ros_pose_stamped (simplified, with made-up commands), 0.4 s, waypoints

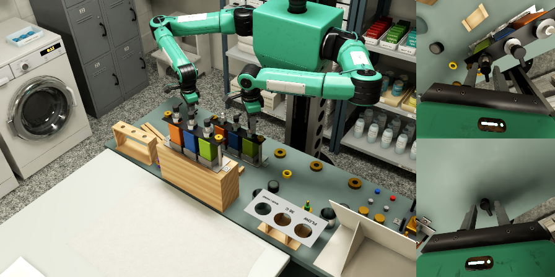R 474 -268 34, 0 0 -100, -48 -88 0, 38. L 530 103 176, -3 1 -100, -65 -76 1, 32. Base. Camera 1535 810 1162, -56 -52 -65, -64 77 -7
right_pose: {position: {x: 0.4737, y: -0.2683, z: 0.0336}, orientation: {x: -0.969, y: 0.248, z: -0.001, w: 0.001}}
right_gripper: {position: 0.0383}
left_pose: {position: {x: 0.5296, y: 0.1029, z: 0.1764}, orientation: {x: -0.939, y: 0.345, z: 0.015, w: 0.002}}
left_gripper: {position: 0.0323}
base: {forward: 0.0000, left: 0.0000, turn_left: 0.000}

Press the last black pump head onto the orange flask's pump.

right_pose: {position: {x: 0.4746, y: -0.2677, z: 0.0169}, orientation: {x: -0.969, y: 0.248, z: -0.001, w: 0.001}}
left_pose: {position: {x: 0.5251, y: 0.1194, z: 0.2100}, orientation: {x: -0.938, y: 0.345, z: 0.015, w: 0.003}}
base: {forward: 0.0000, left: 0.0004, turn_left: 0.000}
